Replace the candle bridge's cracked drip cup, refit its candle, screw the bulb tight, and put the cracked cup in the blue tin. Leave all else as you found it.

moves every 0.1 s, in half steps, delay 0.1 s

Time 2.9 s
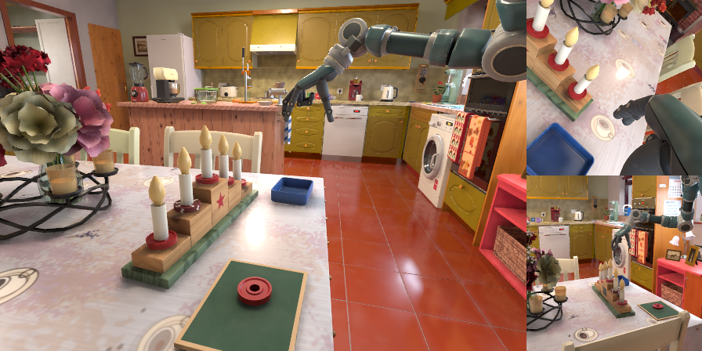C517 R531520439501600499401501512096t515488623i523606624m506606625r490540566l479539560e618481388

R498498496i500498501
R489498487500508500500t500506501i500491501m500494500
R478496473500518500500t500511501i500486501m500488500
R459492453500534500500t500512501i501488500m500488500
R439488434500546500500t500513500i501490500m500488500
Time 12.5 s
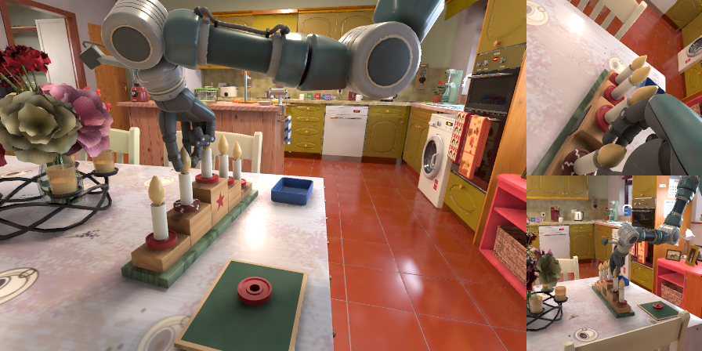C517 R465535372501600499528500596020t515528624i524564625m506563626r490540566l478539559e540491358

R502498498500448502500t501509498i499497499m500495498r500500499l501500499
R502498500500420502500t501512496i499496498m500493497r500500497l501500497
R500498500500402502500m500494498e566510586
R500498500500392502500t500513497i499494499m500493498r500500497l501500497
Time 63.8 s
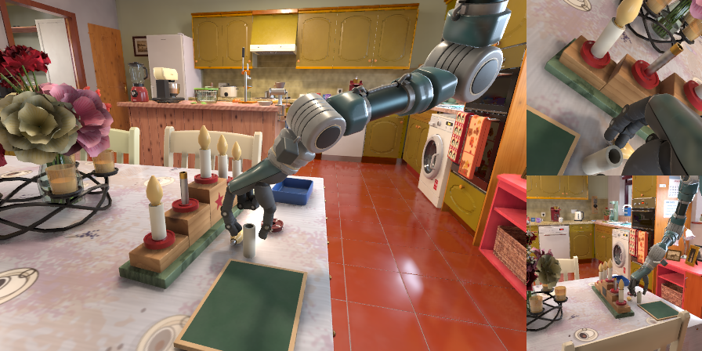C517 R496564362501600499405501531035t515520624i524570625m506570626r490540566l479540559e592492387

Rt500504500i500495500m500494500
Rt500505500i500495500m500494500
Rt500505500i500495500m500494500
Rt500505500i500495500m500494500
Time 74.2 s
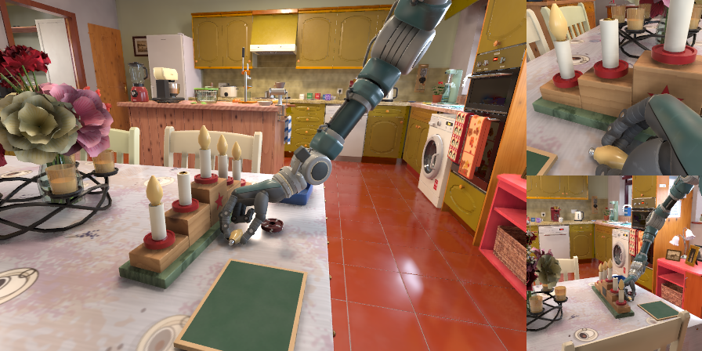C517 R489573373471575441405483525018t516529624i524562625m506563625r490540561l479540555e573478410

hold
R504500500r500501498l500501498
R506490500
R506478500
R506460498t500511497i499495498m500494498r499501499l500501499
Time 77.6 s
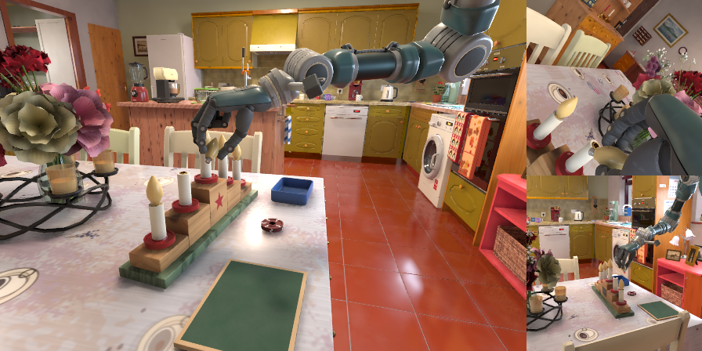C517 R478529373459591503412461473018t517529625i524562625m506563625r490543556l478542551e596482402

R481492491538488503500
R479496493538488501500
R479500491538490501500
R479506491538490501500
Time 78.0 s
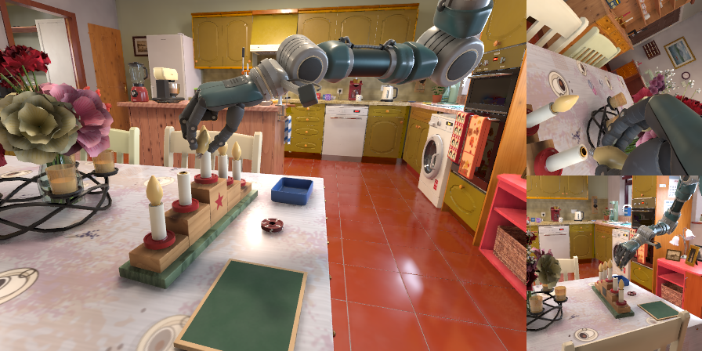C517 R474527372456587521415467458018t517529625i524562625m506563625r490543556l478542551e591484401

R481510491540490499500
R481512491540490499500
R481514491538490497500
R481518491538492497500
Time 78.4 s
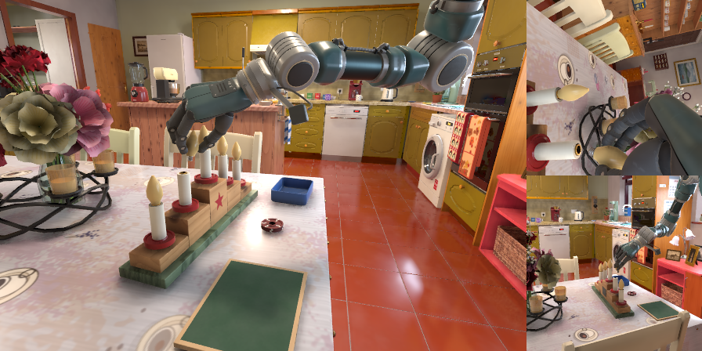C517 R469528372453577543420483443018t517529625i524562625m506563625r490543556l478542551e585487398

R483518493534494498500
R487516493528494498500
R494506496518496499500
hold
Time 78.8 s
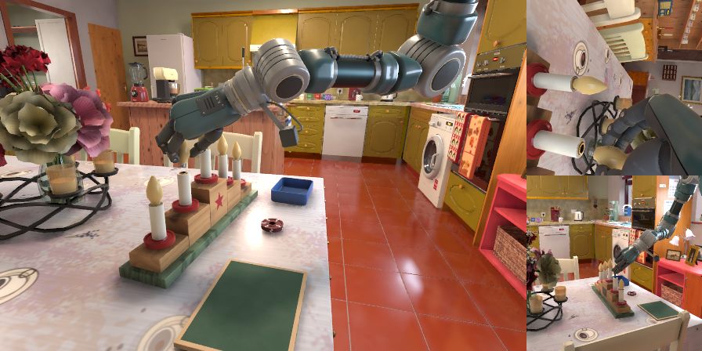C517 R465531371452566558423499437018t517529625i524562625m506563625r490543556l478542551e579489394

hold
R502500498
hold
R504504496
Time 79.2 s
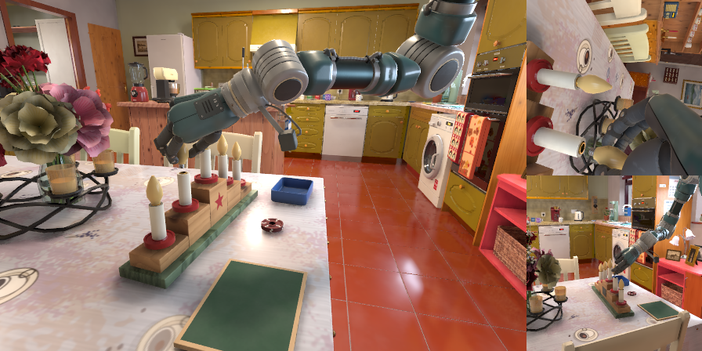C517 R465531371452564560423502436018t517529625i524562625m506563625r490543556l478542551e579490394

R506508496
R506510496
R504510496
R502510498
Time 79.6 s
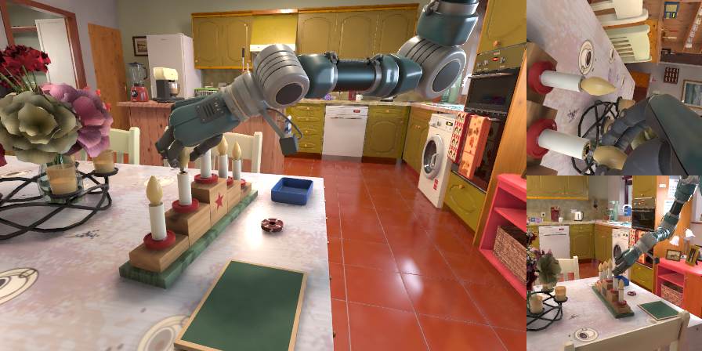C517 R465533371452564560423502436018t517529625i524562625m506563625r490543556l478542551e580490393

R502510498
hold
hold
Rt502513496i498493498m500492497
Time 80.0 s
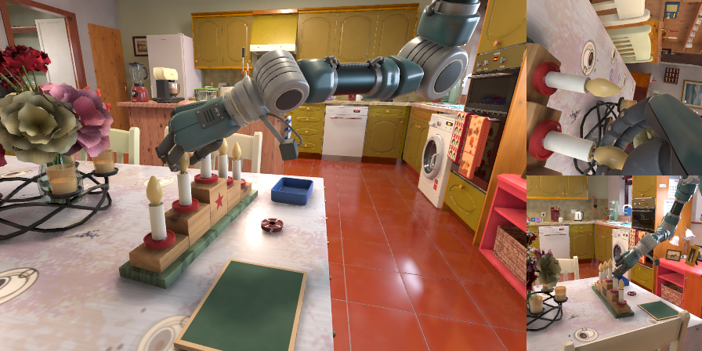C517 R465535371452564560423502436018t516529625i524562625m506563626r490543556l478542551e580491392

Rt502511497i499494498m500493497
Rt502509498i499495499m500495498
Rt501503500i500498500m500498500
Rt500499500i500501500m500501500
R502500498500502500500t500499500i500501500m500501500
R502500500498502502500t500498500i500502500m500502500
R502500498t500498500i500502500m500502500
R502498498t500495500i500506500m500506500r500499501l500499501
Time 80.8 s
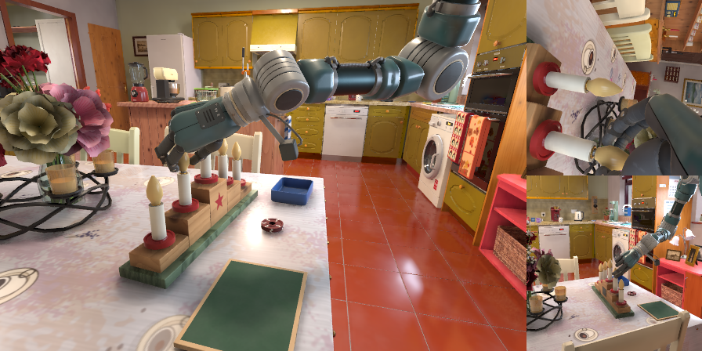C517 R466535371452565560423501437022t516527625i524564625m506565626r490543556l478542551e580491392

R500490496502500500500t500491500i500510500m500510499r500500503l500500503
R500480498502498498500t500493500m500508499r500499504l500499504
R500466498r500497504l501497504
R502452498r500497504l501498505
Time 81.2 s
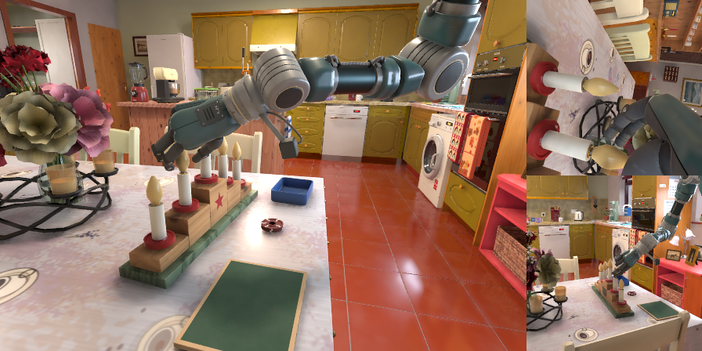C517 R466534371452564560423501437037t516521625i524572626m506573626r490542558l478542553e580490392

R502438498r500498504
R502432498r500500502
R500450500501494492500r500500502l500500502
R500474500503488484500
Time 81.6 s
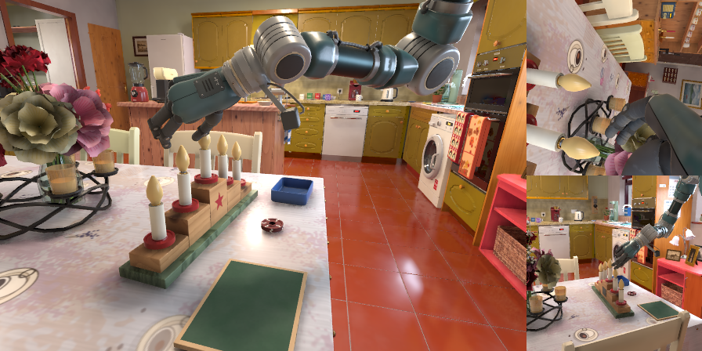C517 R465522371452565559423502436042t515518625i524575625m506576625r490539564l479539558e578488397

R498490500504482478500r500500502
R498496498506476473500r500501501
R500496498506474472500
R500496498504474470500
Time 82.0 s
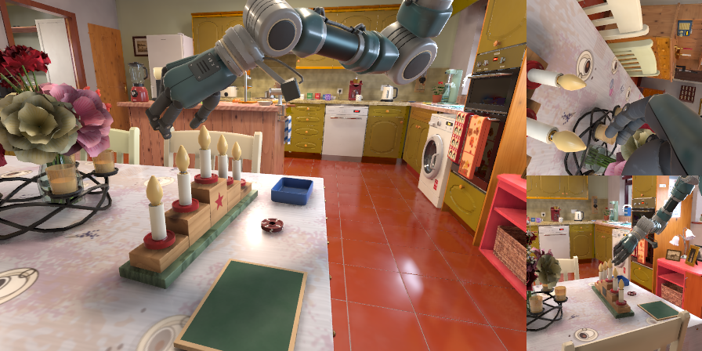C517 R465519371455570556432514428042t515518625i524575625m506576625r490540566l478539560e570482406

R500496498504474470500
R500498498504472472500
R500498500502470472500
R500498500502470472500
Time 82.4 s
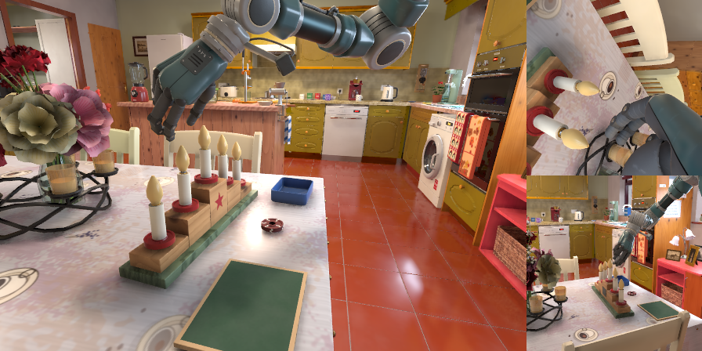C517 R465519371460576551449528419042t515518625i524575625m506576625r490540566l478539560e561474412

R500498500502470474500
R502500498500470474500
R500498498500470474500
R500498498500470476500
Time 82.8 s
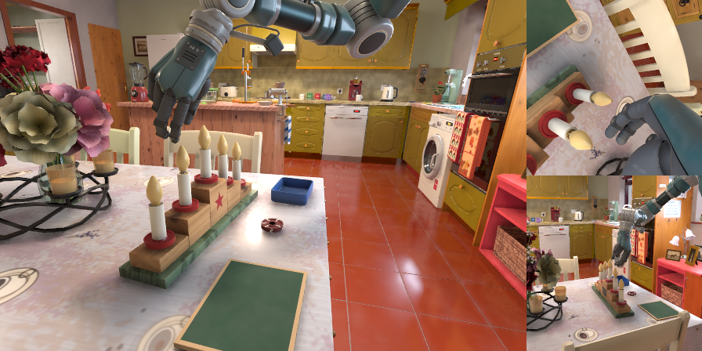C517 R465519371465583543477537410042t515518625i524575625m506576625r490540566l478539560e553468415

R500500498500468476500
R500500498500468476500
R500500498498468478500
R500500500498468478500
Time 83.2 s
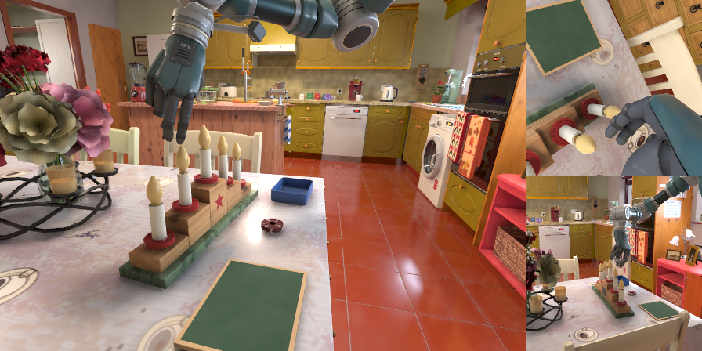C517 R465519371471589536504538408042t515518625i524575625m506576625r490540566l478539560e545465414

R500500500498466478500
R500500500499466480500
R500500500497466480500
R500500500497466480500
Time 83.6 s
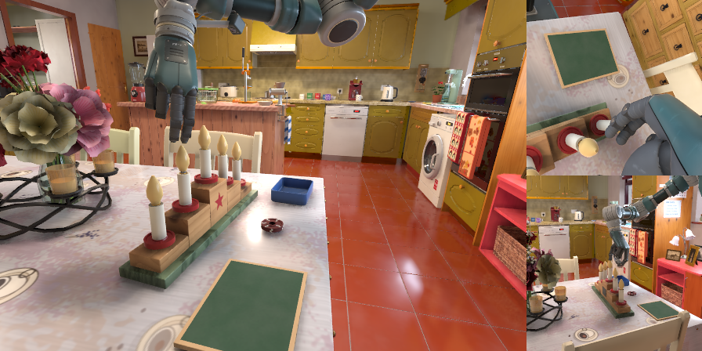C517 R464520371477593528531534411042t515518625i524575625m506576625r490540566l478539560e537463411

R500500500497466482500
R500502498497464482500
R500502498495464484500
R500502500495464484500
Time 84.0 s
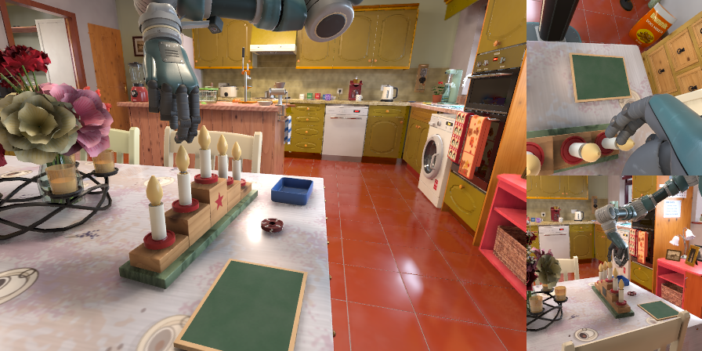C517 R464520372484597520556525421042t515518625i524575625m506576625r490540566l478539560e530462407

R500502500493464484500
R500500500493464484500
R500502500493464486500
R500502500493464488500
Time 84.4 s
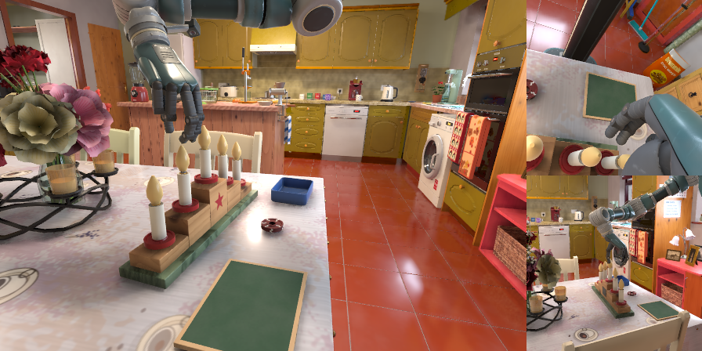C517 R464521372490599512575516435042t515518625i524575625m506576625r490540566l478539560e523460401

R500502498491464489500
R500502500491464489500e466476476
R500502500491468491500e467470480
R500500500493474492500e473472484
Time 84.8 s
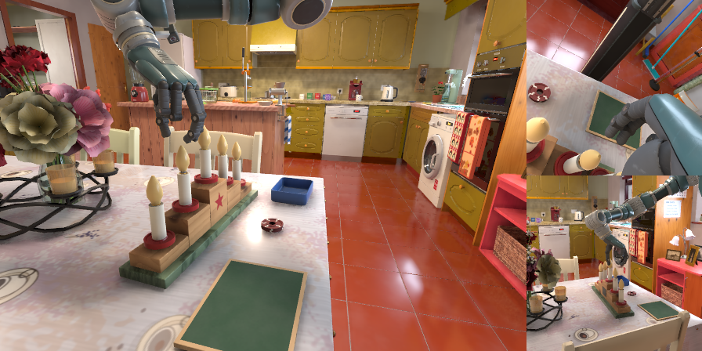C517 R464522372498600503591504459042t515518625i524575625m506576625r490540566l478539560e517457396

R502500498496484496500
hold
hold
hold
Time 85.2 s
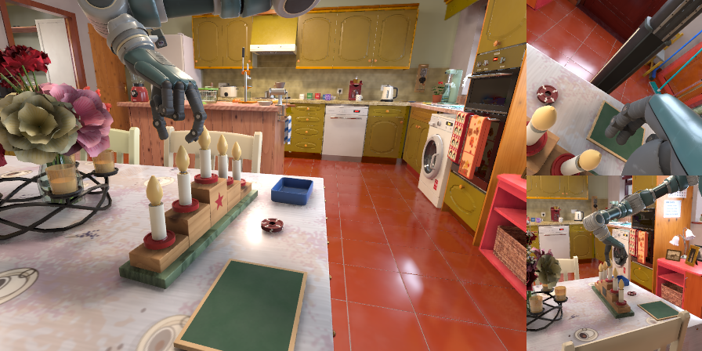C517 R464522372501600499596499471042t515518625i524575625m506576625r490540566l478539560e514454394

hold
R508512497t500506500i500495500m500495500
R512526499
R512540499t499506500i500495500m500495500
R508546497t499505500i500494500m500495500
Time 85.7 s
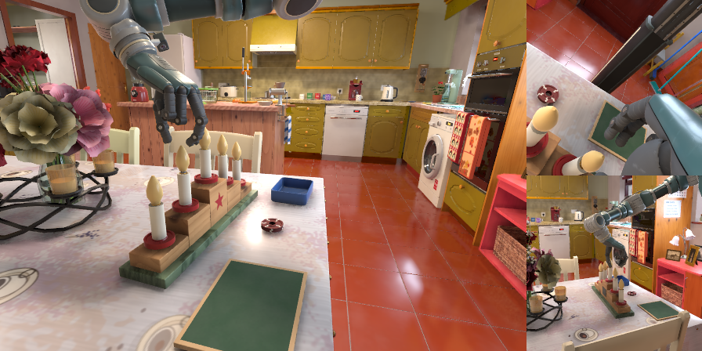C517 R464524372501600499595499470036t516521625i524572626m506573625r490540566l478539560e514455394

R506544496t500505500i500495500m500495500
R502534496500500500500t500505500i500494500m500495500
R502518498t500501500i500494500m500495500
Ri500494500m500495500
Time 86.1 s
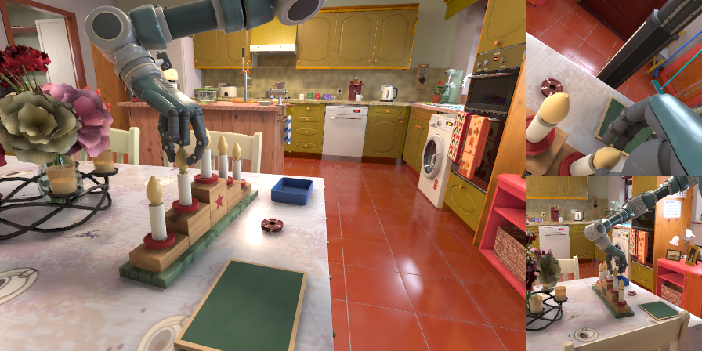C517 R465533372501600499595499470024t515526625i524565626m506566625r490540566l478539560e514458391

Rt500500499i500494500m500495500
Ri500500499m500495500
Rm500495500
R502500498t501505499i499496499m500499499
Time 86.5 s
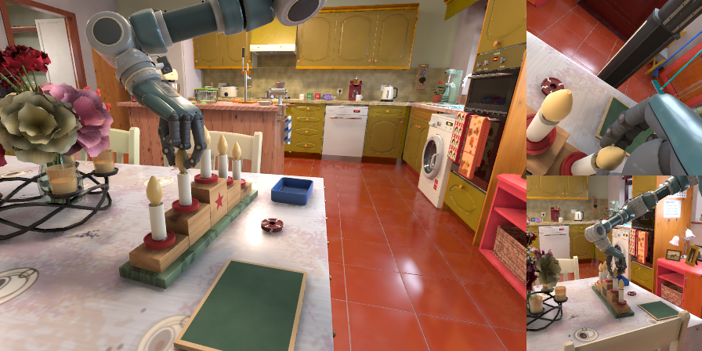C517 R465534372501600499595499470020t515525625i524560626m506561625r490540566l478539560e514458390

R502498498500504500500t501511498i499493499m500498498r500500499l501500498
R502498498500526500500t501512498i499492499m500497498r500500497l501500497
R502498498500552500500t501512497m500495498
R504500498500580500500r500500497l501500497e533510540
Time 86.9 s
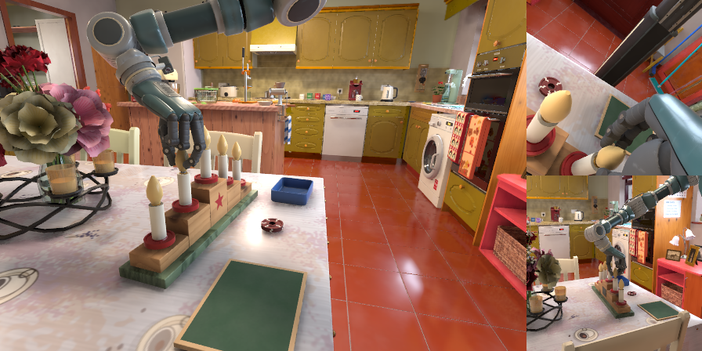C517 R465534372501600499595499468018t515526624i524560626m506560625r490540565l479539559e514458391

R504500500500598500500r500500497
R504498500500608500500t502512497i498493497r500500497l500500498
R504498500500610500500t503514497i498492497m500495498r500500497l500500498
R502498502500610500500t504515496i498492497m500494497l500500498
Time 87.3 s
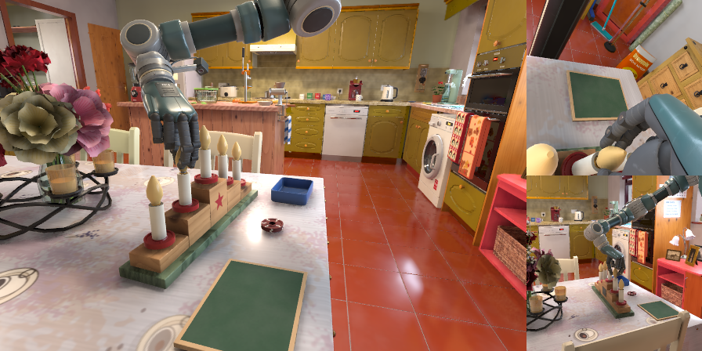C517 R465534372501600500554499416018t513527624i524559626m506560625r491540561l479539555e524462401

R504498502500610500500t504516496r500501497l500501498e591512562
R504498502500610500500i498491497m500493497l500501498
R504498500500608500500
R502498498500600502500r499501499l500501499
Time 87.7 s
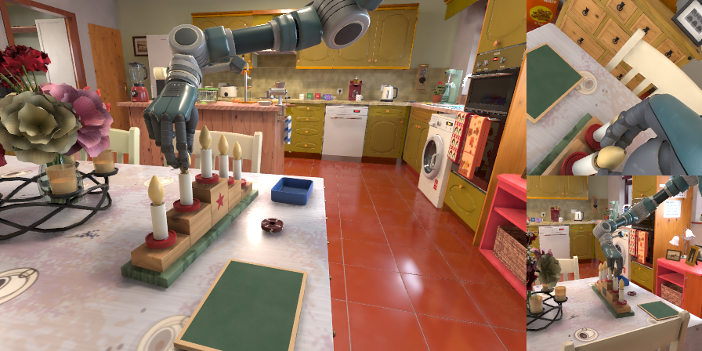C517 R465534372501600500479500402017t514527624i524559626m506560625r491541557l479540552e543465413

R502498498500592502500e560504524
R504498498500586500500
R504498498500582500500t504515496i498490497r500502499l500501499
R504498496500580500500e539536481
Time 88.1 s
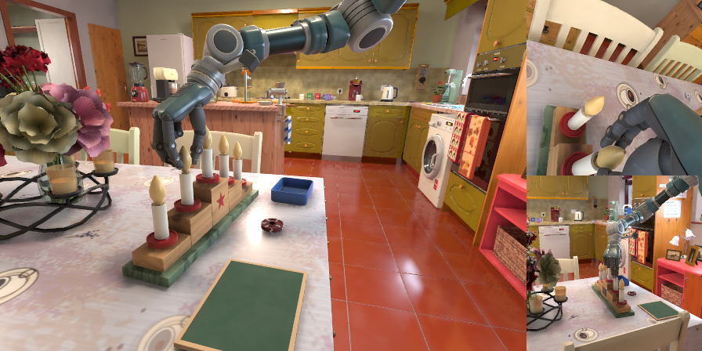C517 R465534372502600499423501436017t514527624i524560626m506560625r490541557l478541552e555466418

R502498496500588500500
R502498496502600500500
R502498496502610500500
R502498496502612500500
